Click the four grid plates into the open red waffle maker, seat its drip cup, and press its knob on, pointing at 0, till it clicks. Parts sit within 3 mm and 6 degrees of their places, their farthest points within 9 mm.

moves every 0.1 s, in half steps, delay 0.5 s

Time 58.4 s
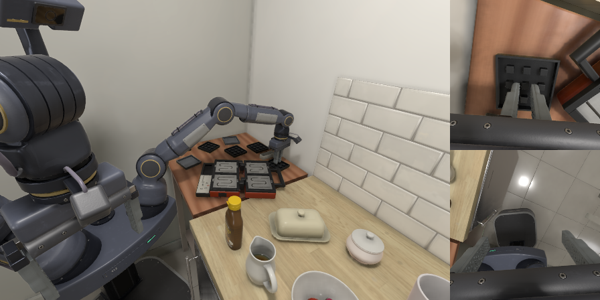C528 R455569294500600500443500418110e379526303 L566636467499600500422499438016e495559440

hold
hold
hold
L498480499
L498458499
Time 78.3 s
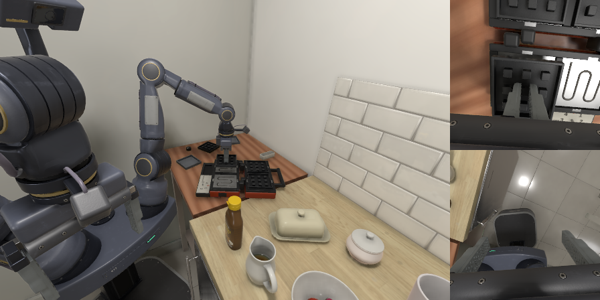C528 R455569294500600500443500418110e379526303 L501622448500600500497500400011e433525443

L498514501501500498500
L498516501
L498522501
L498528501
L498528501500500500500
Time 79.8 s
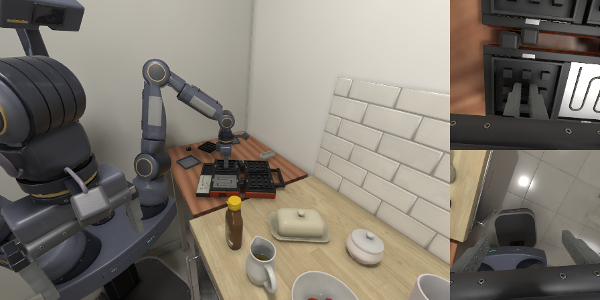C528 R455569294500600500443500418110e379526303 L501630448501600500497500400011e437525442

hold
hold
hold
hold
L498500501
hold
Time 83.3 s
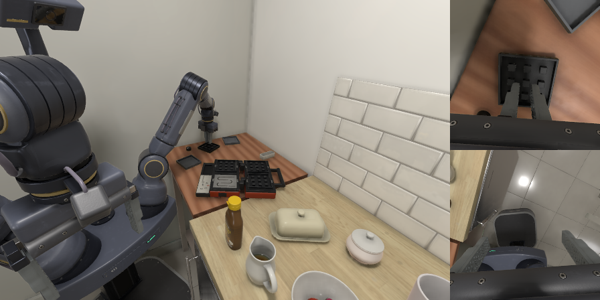C528 R455569294500600500443500418110e379526303 L475632517500600501581500442016e469538447

L498508501
L498502501
hold
hold
hold
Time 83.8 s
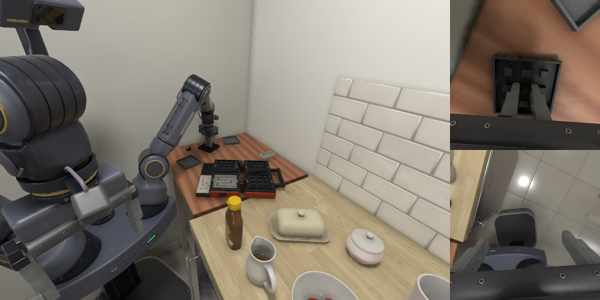C528 R455569294500600500443500418110e379526303 L475639516500600499581499441016e472541449

hold
L500482494
L502464483500502500500
L509446456502512499500
L515440427500524500500
L520448407500530500500
L522464399498530501500
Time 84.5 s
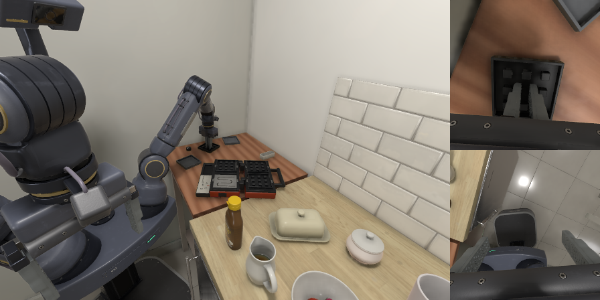C528 R455569294500600500443500418110e379526303 L475640516500600499581500441011e473541450

L525476394498532499500
L525482394499532498500
L523484394500532500500
L525486394500530500500
L527488393498530501500
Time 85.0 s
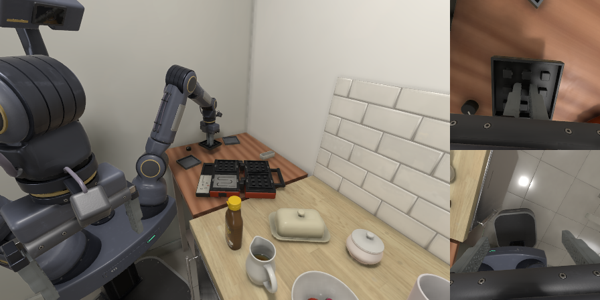C528 R455569294500600500443500418110e379526303 L479628503500600500571500430011e456529440

L525488396498530501500
L525488396498530501500
L523488396500530500500
L523490394500532500500
L525492396498532501500
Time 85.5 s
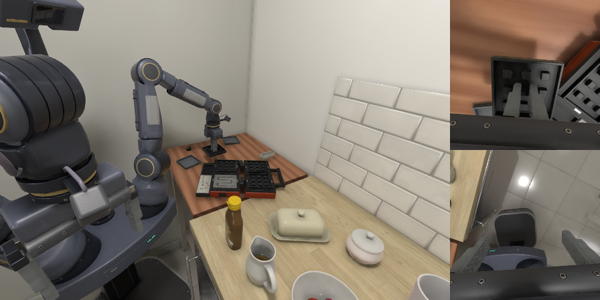C528 R455569294500600500443500418110e379526303 L486624475500600500549500413011e427525443

L525494396498530501500
L524496398498528501500
L521502411498526499500
L516506431498522499500
L508506462
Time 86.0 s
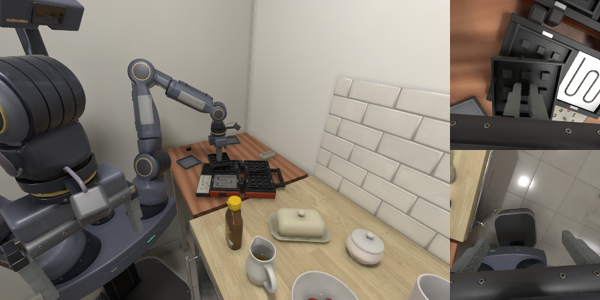C528 R455569294500600500443500418110e379526303 L494621447500600501522501402011e424526445

hold
L498498501500500500500
hold
L498500501
L499516502
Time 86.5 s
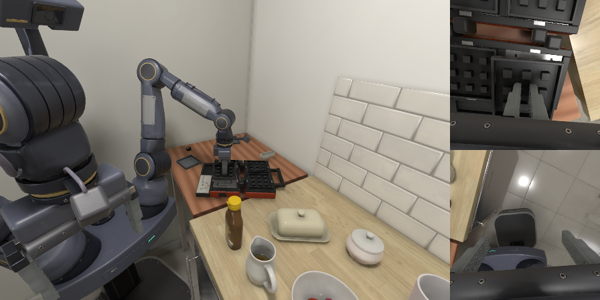C528 R455569294500600500443500418110e379526303 L500621422500600500497500400011e434526444

L497530505
L495530504
L496522501
L498514501
L498512501
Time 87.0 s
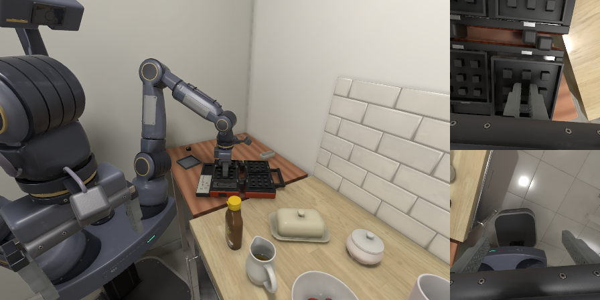C528 R455569294500600500443500418110e379526303 L500622421500600500496500400011e436526444

L496514501
L496516501
L496524501
L496528501
hold
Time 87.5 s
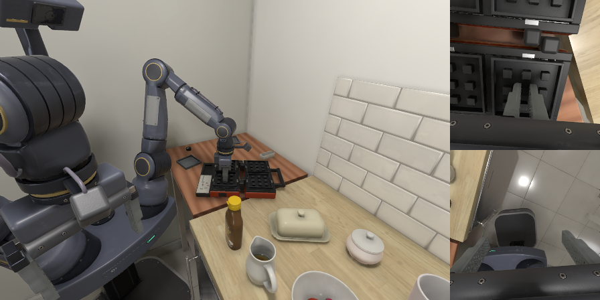C528 R455569294500600500443500418110e379526303 L500629421500600500496500400011e439525442

L496524501
L496510501
L496494501
L496490501
hold
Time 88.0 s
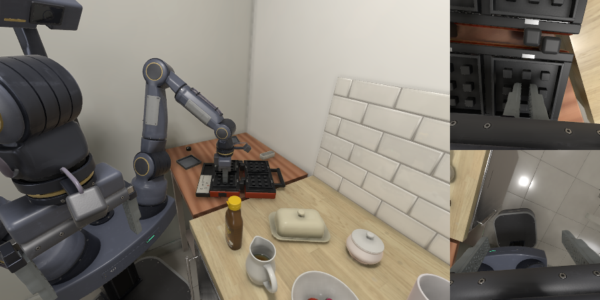C528 R455569294500600500443500418110e379526303 L500630421500600500496500400011e441525441

hold
hold
L498494501500502500510
L498496501500502500505
L498498501
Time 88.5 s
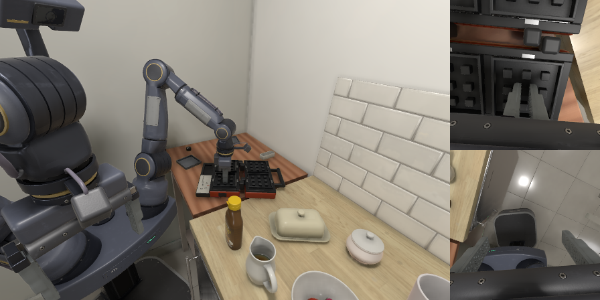C528 R455569294500600500443500418110e379526303 L500630421500600500496500400011e439526442

hold
hold
hold
hold
hold
L496480501
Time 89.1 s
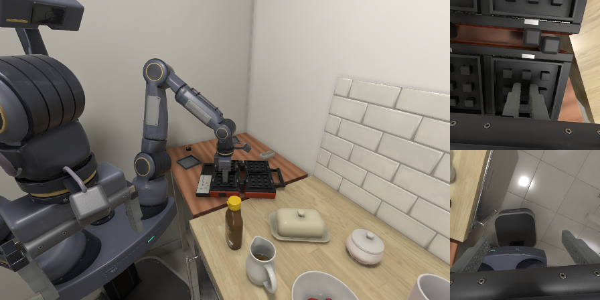C528 R455569294500600500443500418110e379526303 L500630421500600500495500400018e440525442

L499462504500502500500
L517448524500512500500
L537446546500524500540
L553460564500530500540
L560480575502532499540
L565496579502532499540
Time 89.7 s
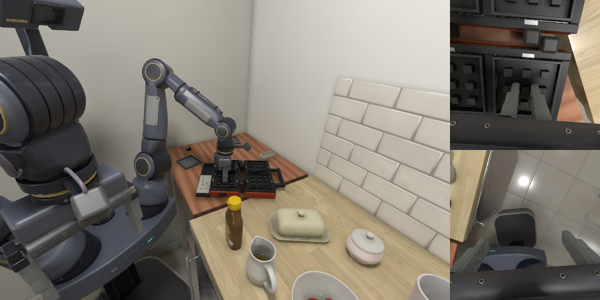C528 R455569294500600500443500418110e379526303 L500627421500600500495500400016e439525442

L565502579500534500540
L564506580500534500540
L563506578501532498540
L563508578501532498538
L564512580501532498500
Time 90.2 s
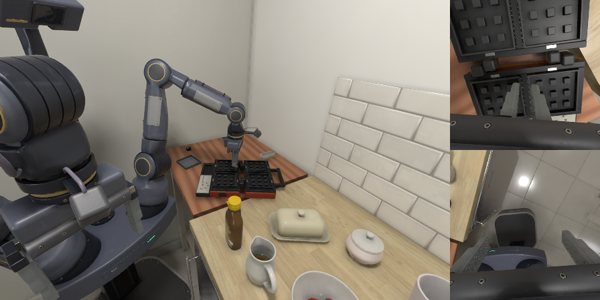C528 R455569294500600500443500418110e379526303 L513617436500600500472500404023e440525441

L563514578500532500500
L565514578500532500500
L562514576499532498500
L563516578501532498500
L562518576501532498500
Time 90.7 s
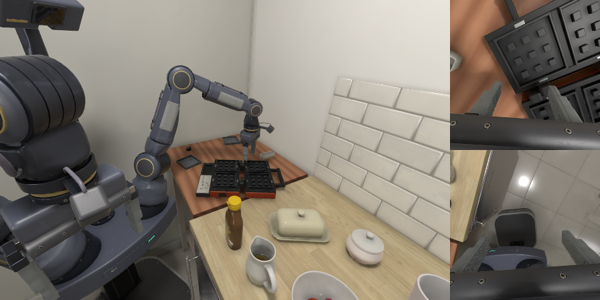C528 R455569294500600500443500418110e379526303 L530619457500600500445500416078e459529436

L562520574502532499500
L550522563500528500500
L537522546499520498500
L520512526501512498500
hold
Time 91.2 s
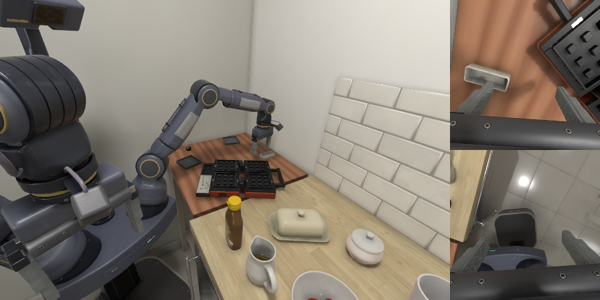C528 R455569294500600500443500418110e379526303 L548624478500600500423500436094e480542440

hold
hold
hold
hold
L499518496
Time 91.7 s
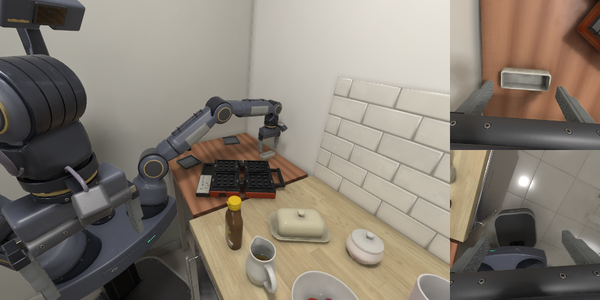C528 R455569294500600500443500418110e379526303 L558629491499600500412499452094e493561449

L498536492
L498540494
L498526499499498498488
L496514499
L498504499500500500500
hold
